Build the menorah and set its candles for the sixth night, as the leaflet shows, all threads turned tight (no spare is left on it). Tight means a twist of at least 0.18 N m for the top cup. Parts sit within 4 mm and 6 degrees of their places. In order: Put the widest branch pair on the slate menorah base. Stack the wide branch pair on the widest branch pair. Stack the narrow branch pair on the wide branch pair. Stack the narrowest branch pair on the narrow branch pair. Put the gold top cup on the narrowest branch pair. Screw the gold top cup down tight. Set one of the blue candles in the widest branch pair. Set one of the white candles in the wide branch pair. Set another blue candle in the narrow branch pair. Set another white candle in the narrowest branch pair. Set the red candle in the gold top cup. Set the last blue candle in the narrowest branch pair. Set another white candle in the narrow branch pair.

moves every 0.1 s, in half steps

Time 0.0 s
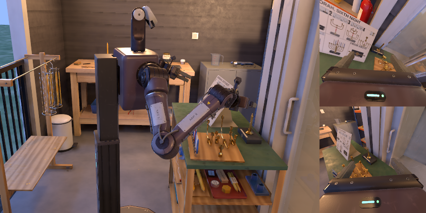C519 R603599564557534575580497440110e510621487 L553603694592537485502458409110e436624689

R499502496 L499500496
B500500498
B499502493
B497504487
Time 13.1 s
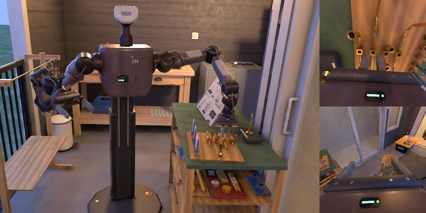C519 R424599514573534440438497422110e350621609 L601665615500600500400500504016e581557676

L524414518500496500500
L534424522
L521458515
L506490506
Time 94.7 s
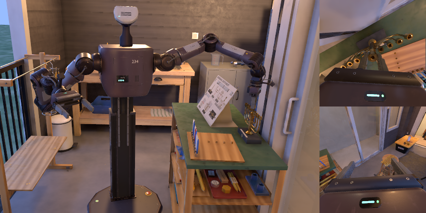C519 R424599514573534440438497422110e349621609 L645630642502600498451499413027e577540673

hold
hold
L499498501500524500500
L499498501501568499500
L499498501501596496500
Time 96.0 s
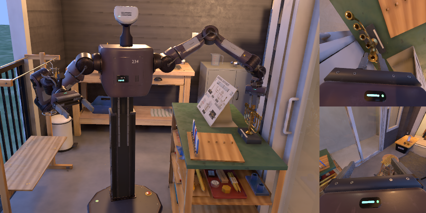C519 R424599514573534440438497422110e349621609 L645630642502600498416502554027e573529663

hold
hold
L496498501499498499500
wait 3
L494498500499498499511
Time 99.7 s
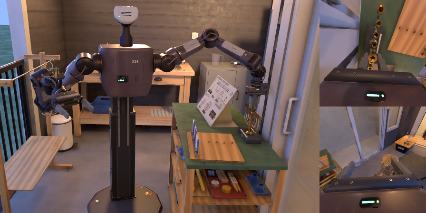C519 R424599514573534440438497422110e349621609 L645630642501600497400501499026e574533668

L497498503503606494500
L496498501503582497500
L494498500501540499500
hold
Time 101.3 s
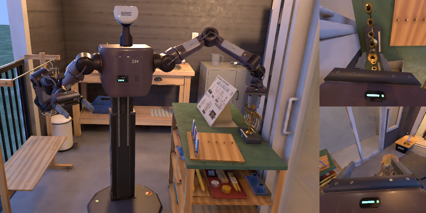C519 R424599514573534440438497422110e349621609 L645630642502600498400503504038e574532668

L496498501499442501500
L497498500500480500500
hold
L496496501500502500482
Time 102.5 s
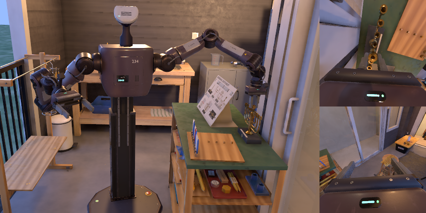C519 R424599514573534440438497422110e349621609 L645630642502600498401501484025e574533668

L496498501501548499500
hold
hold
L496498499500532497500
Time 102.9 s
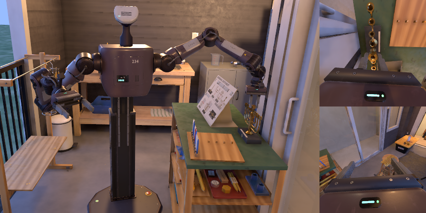C519 R424599514573534440438497422110e350621609 L645630642502600498401502510026e574532667

L496498499500558497500
L496498501501544499500
hold
hold
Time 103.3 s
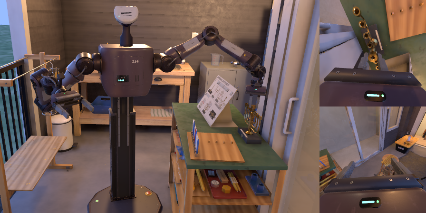C519 R424599514573534440438497422110e350621609 L645630642502600498408502538027e573530665

hold
L496498501499500499513
hold
hold
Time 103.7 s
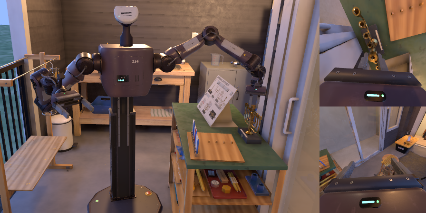C519 R424599514573534440438497422110e349621609 L645630642502600498408502539030e573530665

hold
hold
hold
L499496501
L496482501500498500500
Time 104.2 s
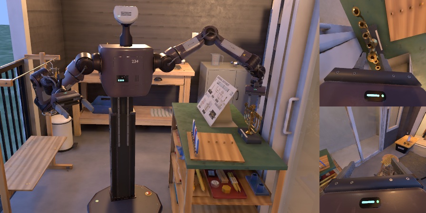C519 R424599514573534440438497422110e349621609 L645630642502600498408503538040e573530665

L490462504500496500500
L472442506500496500500
L451432505500494500500e459458528
L427442507500492500500
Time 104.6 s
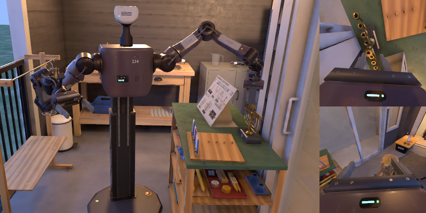C519 R424599514573534440438497422110e349621609 L640619643502600498406503535040e567522669

L411456509500492500500
L407464510499494501500e442470558
L405466509499494501500e450492572
L405468509501492501500e456512580
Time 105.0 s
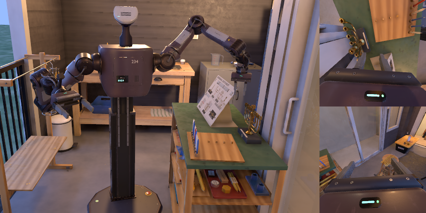C519 R424599514573534440438497422110e349621609 L620611644502600497405503530040e554516683

L405468509501492501500e462526580
L410468507499494501500e462524569
L418470507499496501500e458512549
L436478505501496501500e469510532
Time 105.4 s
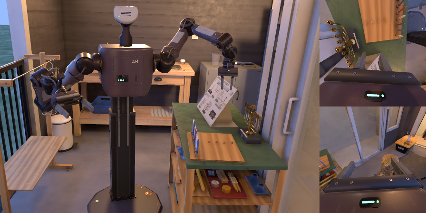C519 R424599514573534440438497422110e349621609 L600604646503600497403503525040e544520698

L459484502e486514523
L480492500e497510511
hold
L500500503
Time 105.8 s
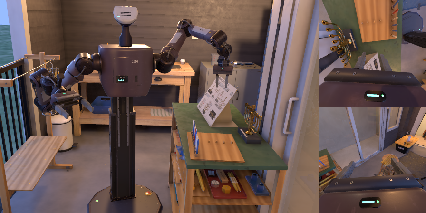C519 R424599514573534440438497422110e349621609 L595602646502600498403503524040e542522701

hold
L497498503500498500500
R497492503e500492500 L499492501e501494501
R499478501e500478500 L499478501e501480501
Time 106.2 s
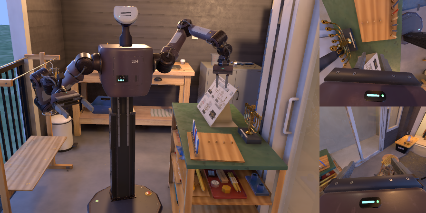C519 R423599514573534440438497422110e349620609 L595601646502600498403502524040e542522701

R499464501e500464500 L500466503e501466501
R499456501e500458497 L500456503e500458500
R500446503e496454493 L499446501e497454497
R500450503e497456494 L499450501e497456497
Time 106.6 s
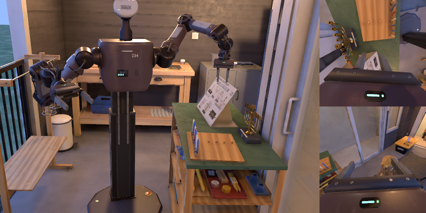C519 R424591514573534440438497422110e349611608 L595593646502600498403502524040e542513701

R497458503e499460499 L499458501e500460500
R499462501e500462500 L499462501e500462500
R499464501e501462501 L499464501e501462501
R499460501e501460501 L500462503e501460501
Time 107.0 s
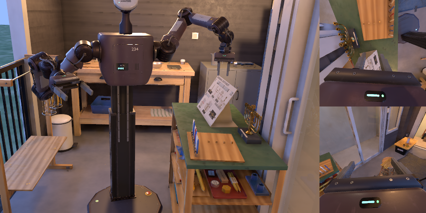C519 R424581514573534440438497422110e349603608 L595584646502600498403503524040e542504701

R499458501e500458500 L499458501e500458500
R497458503e500460500 L497458503e500460500
R497462503e500462500 L497460503e500462500
R500462503e500462500 L499462501e500462500
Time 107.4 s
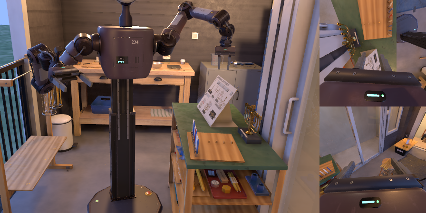C519 R423572514573534440438497422110e349594608 L595575646502600498403502524040e542495701

R500466503e503464503 L500468503e503464500
R499478501e504474507 L500480503e506472503
hold
hold
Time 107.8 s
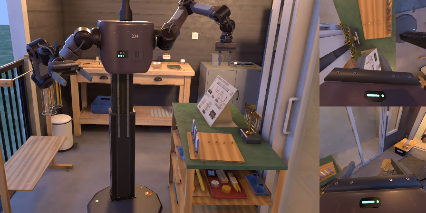C519 R424567514573534440438497422110e350588609 L595569646502600498403502524040e542490701

hold
hold
hold
B498500499
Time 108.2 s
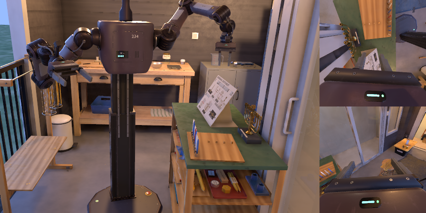C519 R424567514573534440438497422110e349588609 L595569646502600498403502524040e542490701

B491498494
B479496485
B466493476
B455492470
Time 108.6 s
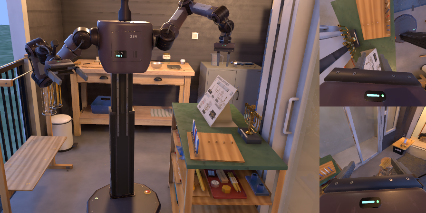C519 R418567519571534438435497424110e344588621 L593570646502600498404502527040e540490706

B447490465
B442490461
B440490459
B441490459
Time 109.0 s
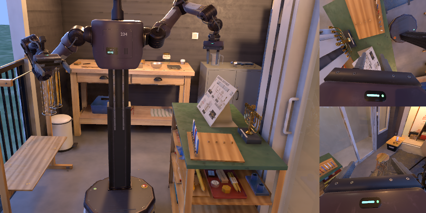C519 R388566552563533430426497433110e330588657 L578569655502600497408503539040e535490718

B444490460
B450491465
B457493470
B467494477
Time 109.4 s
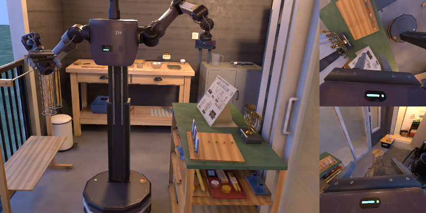C519 R367566581554533423419497441110e322588691 L568569662502600497413503549040e532490729

B479496485
R504502493 B491498494
hold
hold
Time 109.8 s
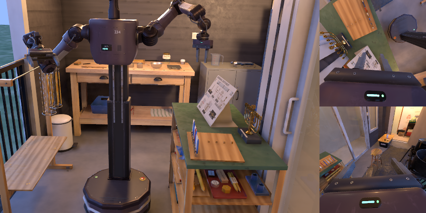C519 R363566589552533422417497444110e320588700 L566569665502600497414503551040e532490731

hold
hold
hold
hold
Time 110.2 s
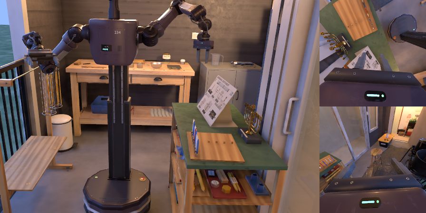C519 R363567587552534422417497444110e320588700 L566569663501600498414502551040e532490732

hold
hold
hold
hold
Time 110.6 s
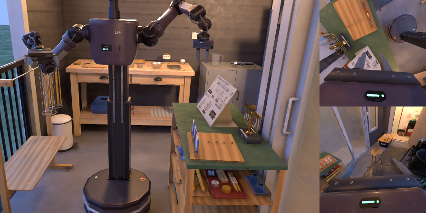C519 R363567588552534422417497444110e320588700 L566569663501600498414502551040e532490732

L501500501
L504506496497502497500
L508514480496504493500
L513522463496506490500
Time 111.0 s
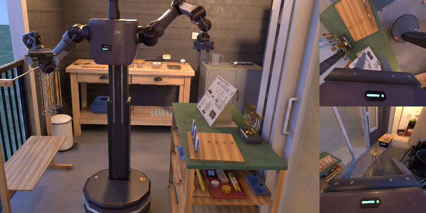C519 R363566588552534422417497444110e320588700 L567571661504600496415505552040e533491731

L517530445491508489500
L517538430487510488500
L515544418484510485500e536518465
L508548402479508485500e539520457
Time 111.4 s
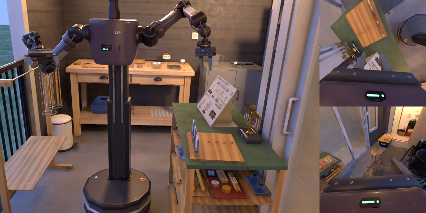C519 R363567587552534422417497444110e320588700 L570578648511599489419516557040e541494724

L499550385473506485500e544530454
L488550374466504486500e546540452
L473548366460500489500e544546448
L459546361455496492500e544554443
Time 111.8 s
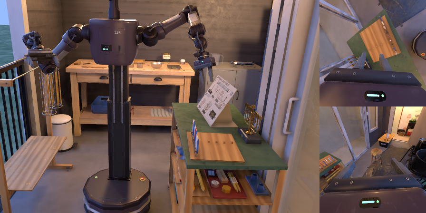C519 R363567587552534422417497444110e320588700 L569591618521591464424538552040e551502713

L445538361449490498500e543562441
L433530368446484507500e537568441
L424524383445478514500e530572440
L423518398445470519500
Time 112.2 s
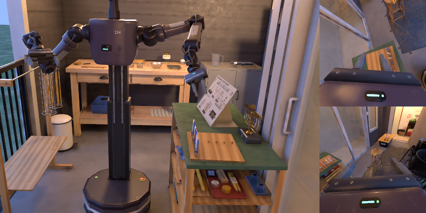C519 R364567587552534422417497444110e320588700 L555599588525572435417551525040e559517700

L426512418445462525500
L439510439450454529500
L458510463454448533500
L480514483458442535500
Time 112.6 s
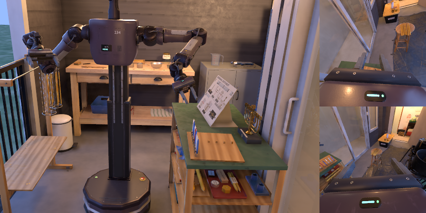C519 R363567587552534422417497444110e320588700 L543602574534553422408536484040e562536688

L500520503464436535500e491582466
L515524520468434533500e487582476
L525528538474434530500e483576486
L524526548475434526500
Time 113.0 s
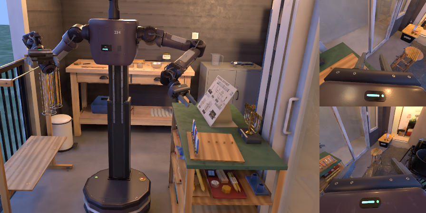C519 R363567587552534422417497444110e320588700 L545608577561545435427499431040e559552683

L524528556478436523500
L521530559481442520500
L517530561486448517500
L511524558489454514500
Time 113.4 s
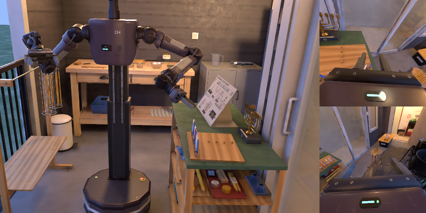C519 R363567587552534422417497444110e320588700 L549615589577549460466478408040e556564684

L508522552492460509500
L506518542494468506500
L503512531496478504500
L500506520497488503500e492518506
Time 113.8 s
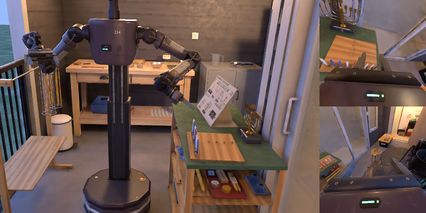C519 R363567587552534422417497444110e320588700 L550619598582552476490472404040e554569684

Le493514504
hold
L500498503500500500500
hold
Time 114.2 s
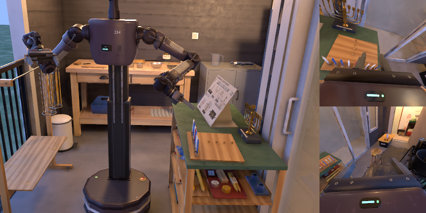C519 R363567588552534422417497444110e320588700 L550619599582553479493472404040e553570685

L500500503501500501484
L497510503506500503500
L493522504511500505500
L487540504519500510500
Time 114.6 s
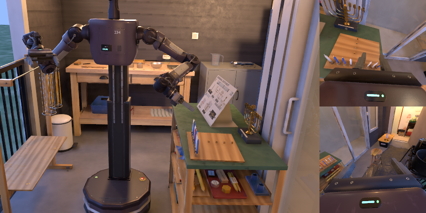C519 R363567587552534422417497444110e320588700 L550622599581555481494476403040e551573686

L485558507523500514500
L487578507526500514500
L493590507526500514500
L501592504520500511500
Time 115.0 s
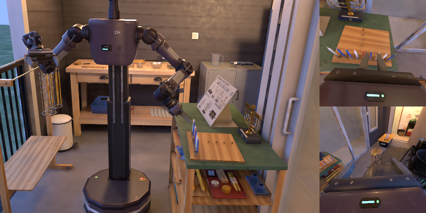C519 R363567587552534422417497444110e320588700 L547639600575566493496494400024e543586686

L510586504513500507500
L513566504
L511542503
L507520501499500501500
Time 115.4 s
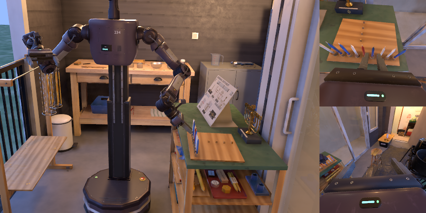C519 R363567587552534422417497444110e320588700 L550654601573568497496500400024e539589684

hold
hold
hold
L510508501
L520518502
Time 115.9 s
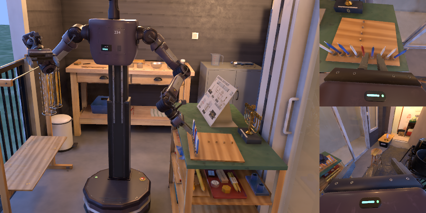C519 R363567587552534422417497444110e320588700 L551655601573569497496500400024e538590684

L527524501
L531528499
L527524501
L518518501
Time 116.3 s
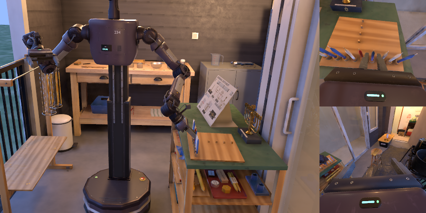C519 R363567587552534422417497444110e320588700 L557661600572569497496500400024e538590684

L510508501
hold
L500498503
L500498503500500500484
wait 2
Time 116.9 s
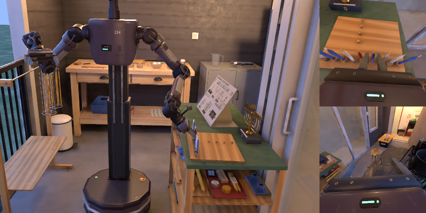C519 R363567587552534422417497444110e320588700 L558662600572569497496500400024e538590684

hold
hold
hold
L499496501
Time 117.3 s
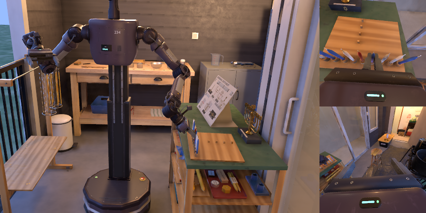C519 R363567587552534422417497444110e320588700 L558662600572569497496500400008e538590684

L499482501
L503464503500500500497
L510446504500500500506
L523434505500498500500
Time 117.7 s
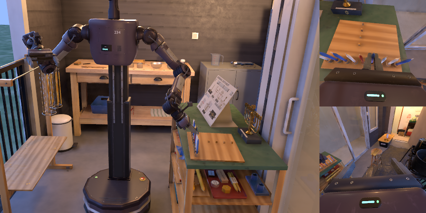C519 R363567587552534422417497444110e320588700 L558657600572569497496500400008e539589686

L550436509
L577446513500498500500
L592452514
L596456515500498500500
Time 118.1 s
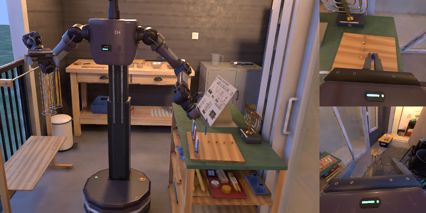C519 R363567588552534422417497444110e320588700 L571644602572569498497500400008e541588692

L598458514
L595458514499498499500
L595456514499496499500
L595458514e501498493
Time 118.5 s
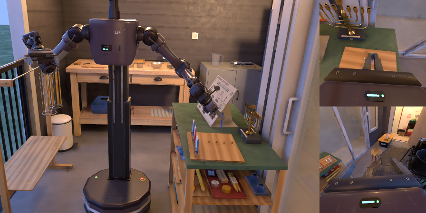C519 R363567587552534422417497444110e320588700 L593635605572569499499500400008e542587695

L595458514
L595456514501498499500
L595454514
L594458515500498500500
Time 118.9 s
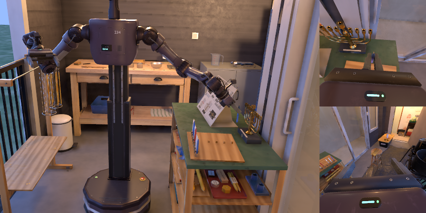C519 R363566587552534422417497444110e320588700 L617625608572569501501501400008e544585691

L594456515499498499500
L592456514499498499500
L589460514
L584466514500498500500
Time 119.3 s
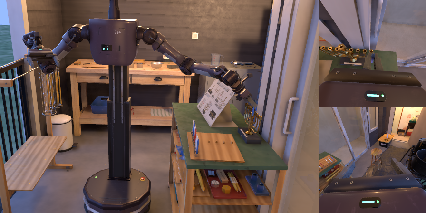C519 R364566587552534422417497444110e320588700 L636617610572569502502500400008e548578685

L561482512
L535498506
L514508503499500499500
L503506503
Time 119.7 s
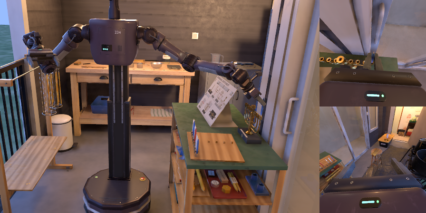C519 R364566587552534422417497444110e320588700 L648615612572569502503500400008e551573680

L496506504
hold
L496500501
hold
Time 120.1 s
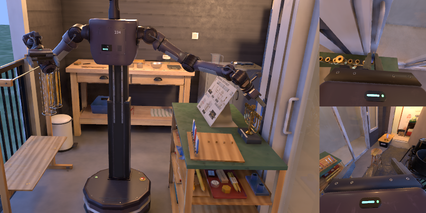C519 R364566588552534422417497444110e320588700 L648617612572569502503500400008e551573680

hold
hold
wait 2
L496496504
L494496506
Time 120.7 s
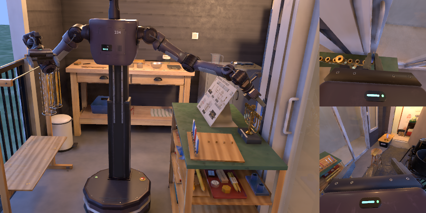C519 R364566587552534422417497444110e320588700 L648616612572569502503500400008e550573680

hold
hold
hold
L499500501
L499504501500500503500
